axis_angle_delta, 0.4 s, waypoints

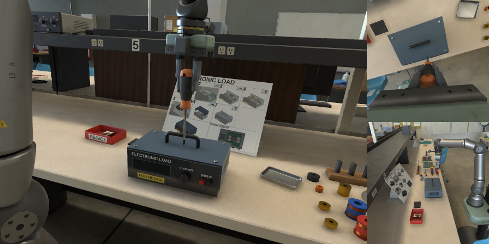R 393 -190 293, 0 0 -100, -21 -98 0, 31. Base. Camera -194 -362 388, 91 28 -30, 31 -95 6

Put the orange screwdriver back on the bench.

position: 0.8 -15.7 -1.1; rotation: -0.07 -0.56 0.83 12.7; gripper: 2.2
base: 0.0 0.0 0.0
